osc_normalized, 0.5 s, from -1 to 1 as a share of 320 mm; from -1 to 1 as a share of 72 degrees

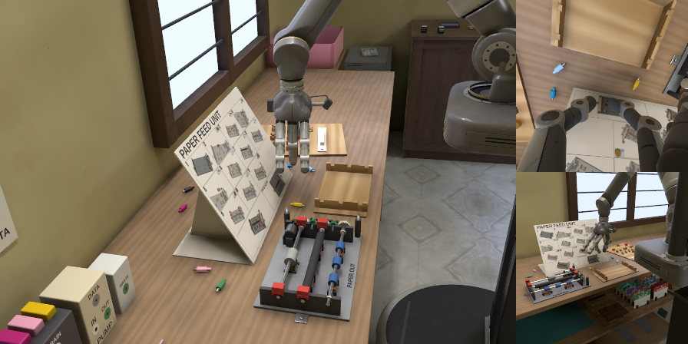R 535 131 103, -2 7 -100, -30 95 7, 20, tips 0 -23 176, 30 124 157, 0 20 178, -30 124 157. Base. Camera 146 1275 686, 35 -81 -46, -93 -37 -6

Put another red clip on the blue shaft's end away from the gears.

[0.110, -0.436, -0.013, -0.014, -0.003, 0.046, 0.74, 0.000, 0.000, 0.000, 0.000, 0.000, 0.000, 0.000, 0.000, 0.000, 0.000, 0.000, 0.000, 0.000, 0.000, 0.000]
